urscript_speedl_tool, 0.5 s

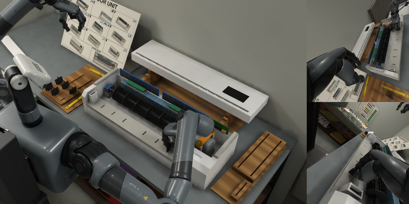R 69 1064 850, -6 100 5, -80 -8 60, 0, tips 16 40 123, 24 55 125, 6 55 124, -14 43 56. L -343 749 1239, 2 100 3, -99 2 -15, 33, tips 17 -22 124, 26 -71 125, 6 -72 124, -13 -41 66. Base. Camera 1165, 0 69 72, 100 0 0

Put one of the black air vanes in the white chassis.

speedl(in_tool([0.000, 0.000, 0.000, 0.00, 0.00, 0.00]), a=5) # right
rq_move(239) # right
set_thumb([-0.004, -0.035, 0.009]) # right
set_index([0.002, 0.025, 0.007]) # right
set_middle([0.000, 0.019, 0.005]) # right
set_ring([0.000, 0.000, 0.000]) # right
speedl(in_tool([-0.010, 0.046, 0.212, -0.06, -0.01, 0.63]), a=5) # left
rq_move(209) # left
set_thumb([0.000, -0.002, 0.001]) # left
set_index([0.001, 0.003, 0.000]) # left
set_middle([0.000, 0.004, 0.000]) # left
set_ring([0.000, 0.000, 0.002]) # left
set_base([0.000, 0.000, 0.000])
